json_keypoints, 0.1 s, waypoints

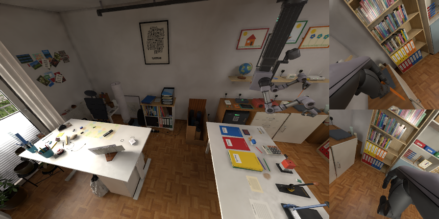R 521 -289 329, -8 10 -99, 96 27 -5, 8, tips 16 30 109, 22 63 110, 5 43 74, -11 40 66, -27 37 59. L 613 401 418, 7 3 -100, -94 -34 -7, 0, tips 15 -38 124, 21 -52 126, 5 -52 125, -12 -41 59, -28 -39 53. Base. Camera -263 -2039 1220, -48 67 -57, 83 55 -6
{"right": {"points": [530.8, -300.9, 447.9, 507.0, -292.4, 329.8, 534.3, -284.9, 328.2], "thumb": [15.7, 29.8, 108.6], "index": [22.3, 63.2, 110.0], "middle": [5.0, 43.1, 74.1], "ring": [-11.3, 40.1, 65.7], "little": [-27.0, 37.4, 59.5]}, "left": {"points": [604.3, 397.9, 538.1, 603.1, 397.7, 417.6, 621.9, 404.5, 419.1], "thumb": [15.1, -38.3, 124.4], "index": [20.8, -51.6, 126.0], "middle": [5.0, -52.0, 125.2], "ring": [-11.6, -41.3, 59.4], "little": [-27.5, -39.4, 53.3]}, "base": [0.0, 0.0, 0.000]}

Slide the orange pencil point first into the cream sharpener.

{"right": {"points": [530.9, -302.0, 447.9, 507.2, -293.2, 329.7, 535.0, -285.4, 328.3], "thumb": [15.8, 29.8, 108.6], "index": [22.6, 63.2, 109.9], "middle": [5.0, 43.3, 73.6], "ring": [-11.4, 40.1, 65.8], "little": [-27.3, 37.4, 59.0]}, "left": {"points": [603.4, 396.9, 537.7, 602.2, 396.8, 417.3, 621.0, 403.6, 418.8], "thumb": [16.2, -42.8, 123.0], "index": [20.8, -47.1, 123.7], "middle": [5.0, -50.7, 124.8], "ring": [-11.7, -41.2, 59.5], "little": [-27.6, -39.3, 53.3]}, "base": [5.1, 6.8, 0.003]}
